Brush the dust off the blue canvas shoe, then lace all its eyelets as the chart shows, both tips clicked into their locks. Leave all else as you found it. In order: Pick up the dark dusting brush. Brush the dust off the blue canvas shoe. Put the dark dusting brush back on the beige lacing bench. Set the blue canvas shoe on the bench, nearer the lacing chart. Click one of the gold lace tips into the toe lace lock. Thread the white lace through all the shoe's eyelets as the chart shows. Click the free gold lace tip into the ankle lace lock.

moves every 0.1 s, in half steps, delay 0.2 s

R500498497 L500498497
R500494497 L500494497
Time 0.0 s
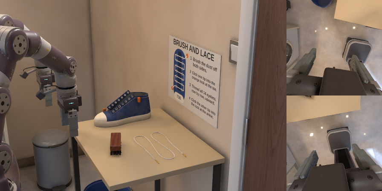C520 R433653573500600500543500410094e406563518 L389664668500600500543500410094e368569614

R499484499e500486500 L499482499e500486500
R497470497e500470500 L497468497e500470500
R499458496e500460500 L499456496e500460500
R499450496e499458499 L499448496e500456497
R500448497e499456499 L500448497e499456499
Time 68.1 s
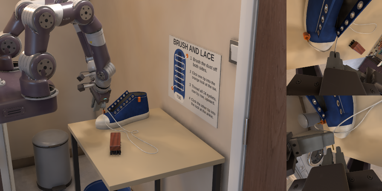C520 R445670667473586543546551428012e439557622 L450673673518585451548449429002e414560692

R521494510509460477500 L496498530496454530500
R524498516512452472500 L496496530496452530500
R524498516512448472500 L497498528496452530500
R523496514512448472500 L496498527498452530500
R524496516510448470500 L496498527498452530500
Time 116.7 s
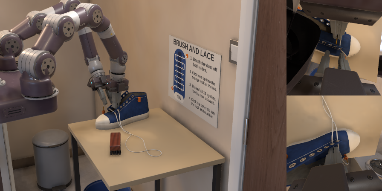C520 R466676682491600496415490448002e444565648 L456676695536577447417501444026e415567712

R494502506508500506500
R494500508508500506500
R493502510508500506500
R491502511510500504500
R491500508
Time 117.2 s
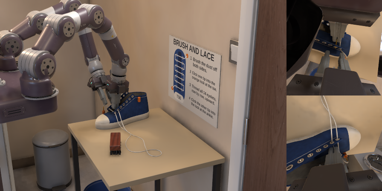C520 R465677684486599503416490447002e446566647 L456676695536577447417501444026e415567712

hold
hold
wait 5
L504504490508502503484
L509510483516504507500
L509512483513504507500
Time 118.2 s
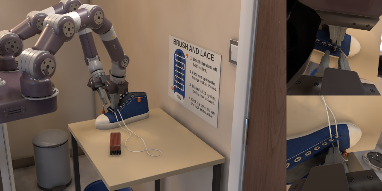C520 R464677685485599507416491447002e446566647 L456676695536577447417501444026e415567712

R499498496501500501500 L506512489
hold
R499498499
hold
L497498497500500500490
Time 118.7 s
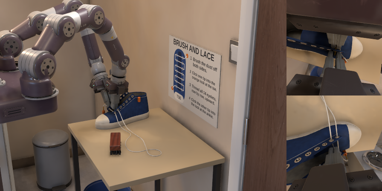C520 R464678685484598507416490447002e446566646 L458680692532582452415502447010e418567708

hold
hold
hold
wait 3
L500498497
hold
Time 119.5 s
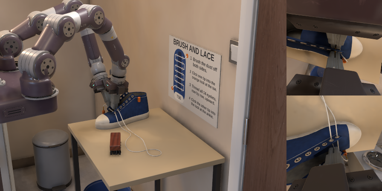C520 R464678685484598507416490447002e446566646 L458680692532582452416502447002e418567708

hold
R499498499500498500510 L500498497
R499498499500498500508
R499498499500500500500
hold
R499492499 L496498501
R500480497 L493500507503500500500
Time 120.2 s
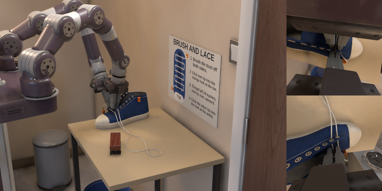C520 R464677685484598507416490447010e446566646 L458679692532582452415502447002e418567707

R499472496 L490500513504500501500
R500468494 L487500515503498503500
R499472499501500501506 L487498515503498503500
R494476506504500501500 L487496515503500503500
R490482513507498504500 L484492521503500503500
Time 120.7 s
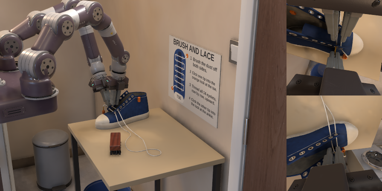C520 R464672685484598507416490447010e445562645 L456680695531583454416502446002e417567709

R486486520511496509500 L480484528504500504500
R484492524514498509500 L477480531504500507500
R483498523515498510500 L477478531504500507500
R484502521517498511500 L479478532503500506500
R484508521520500511500 L479476532503500506500
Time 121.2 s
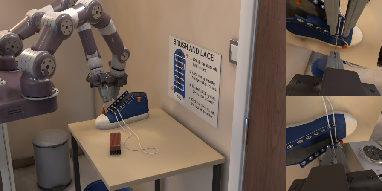C520 R461668690479596516417491444016e445561644 L451676702528586457416500446002e414563712

R486512520520500511500 L476476532503500506500
R487516515515500510500 L476478530503500506500
R493522510 L483482523503500506500
R496528504504500501500 L491492511
R497522500
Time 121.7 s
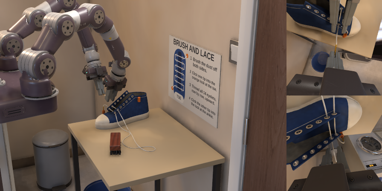C520 R457672695469591529419491442016e447565644 L445671711524588459416497446002e408558715

hold
hold
hold
hold
R499498499500500500484
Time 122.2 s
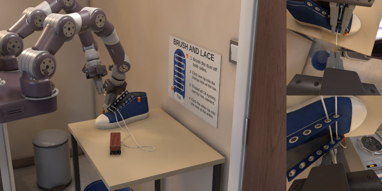C520 R457676696469590530419492442016e448569645 L445670712523588459416496446002e407558715

hold
hold
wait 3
L499498499500500500510
hold
hold
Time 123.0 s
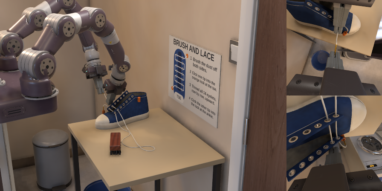C520 R457676696469590530419491442001e448569645 L445670712523588459416496446002e407558715

hold
R499498499506506492500 L497498500500500500512
R499498501516514476500 L494498503
R500498500521520465500 L497504500496496496500
R500498497523522461500 L506514486486490489500
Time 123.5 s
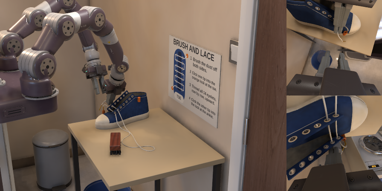C520 R457676696474590534417497445001e447568645 L445670713523588459416496446024e407558715

R503500494523522461500 L513520476480488486500
R503500494521518465500e426542433 L516522476480488486500e504520513
R501500496520516472500e434550433 L517520477480488486500e506520511
R499500496513510482500 L519522476477486486500
L519524476476486484500
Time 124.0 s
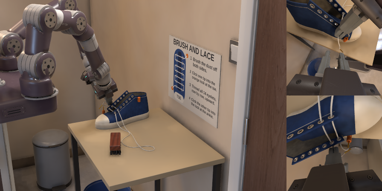C520 R458675696512583554414536464001e431570632 L447675709535579450421496439024e408564720

L511516483485490490500
L503504494494496494500
hold
hold
L500498497
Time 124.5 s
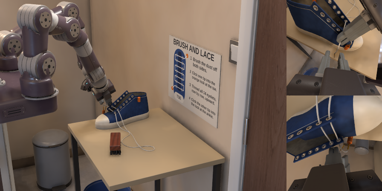C520 R458676696518580557415541468001e425574626 L450679705545569443425494434024e409573724

hold
hold
hold
hold
hold
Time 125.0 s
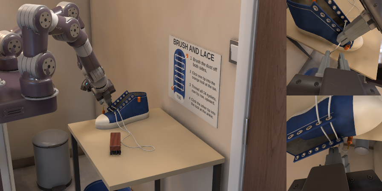C520 R458675696518580557415541468001e425574626 L450679705545569443425494434024e409573724

hold
hold
hold
hold
hold
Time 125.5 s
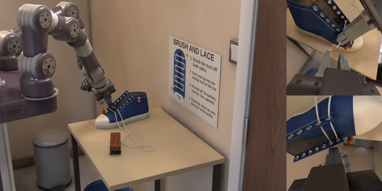C520 R458675696518580557415542468001e425574626 L450679705545569443425494434024e409573724

hold
hold
hold
hold
hold
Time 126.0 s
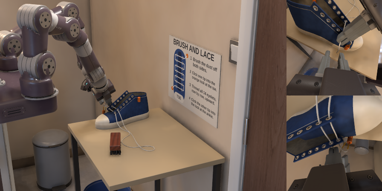C520 R458675696518580557415542468001e425574626 L450679705545569443425494434024e409573724

hold
hold
hold
hold
hold
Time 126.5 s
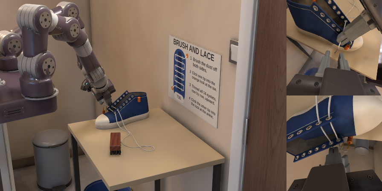C520 R458675696518580557415542468001e425574626 L450679705545569443425494434024e409573724

hold
L504508490497500500500
L510516482493500499500
L511512480
L510506482
